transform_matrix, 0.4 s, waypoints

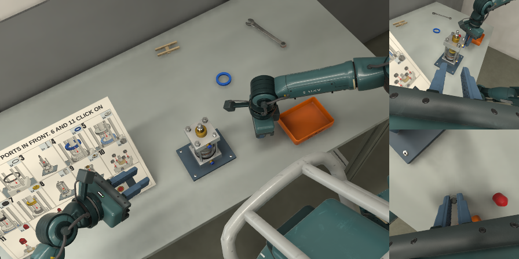R 463 -175 27, 0 0 -100, 92 -38 0, 12. L 422 180 223, 30 -83 -47, -94 -34 0, 28. Base. Camera 43 138 1019, 46 -14 -88, -47 -88 -11
right matrix: 0.382 0.924 0.002 0.463 0.924 -0.382 0.003 -0.175 0.004 0.001 -1.000 0.027; gripper: 0.012
left matrix: 0.162 -0.940 0.300 0.422 -0.444 -0.341 -0.828 0.180 0.881 0.001 -0.473 0.223; gripper: 0.028
base: 0.000 0.000 0.000

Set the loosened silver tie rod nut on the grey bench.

right matrix: 0.404 0.915 0.003 0.463 0.915 -0.404 0.004 -0.176 0.005 0.001 -1.000 0.014; gripper: 0.000
